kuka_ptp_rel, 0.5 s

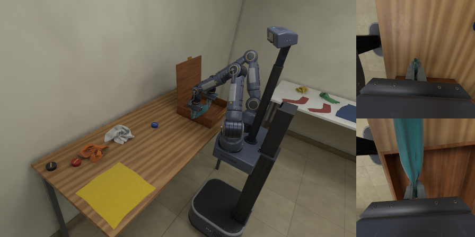R joints -3 26 6 114 -31 48 -59, 408 -182 146, -1 0 -100, 100 0 -1, 8. L joints -65 52 -56 108 29 50 -93, 409 56 145, 0 1 -100, 100 -1 0, 5. Torso joints 593. Base. Camera -206 1274 1006, 43 -71 -55, -81 -58 11

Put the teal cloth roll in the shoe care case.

R: GRIP(5.5)
L: GRIP(2.8)
SET_base({forward 0.0, left -10.5, turn_left -0.07})
